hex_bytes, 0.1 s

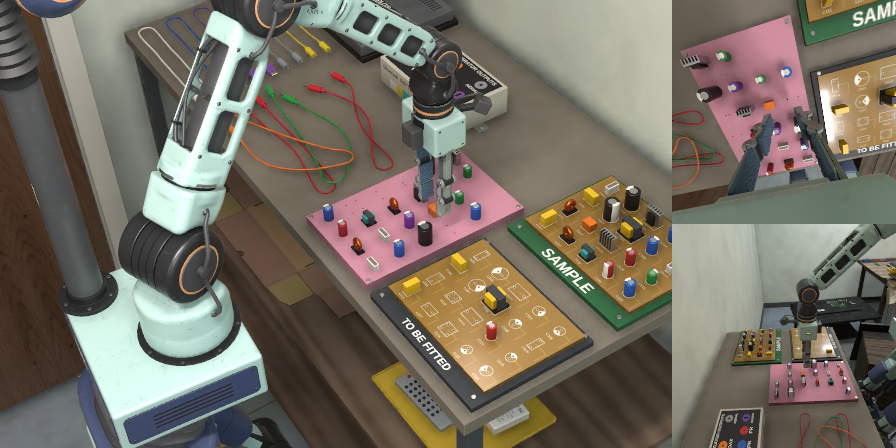R 71 1244 1387, 0 100 0, 51 0 -86, 39. Camera 1312, -5 68 73, 100 7 0

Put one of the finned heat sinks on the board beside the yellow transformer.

8456F68078008137FFB7D
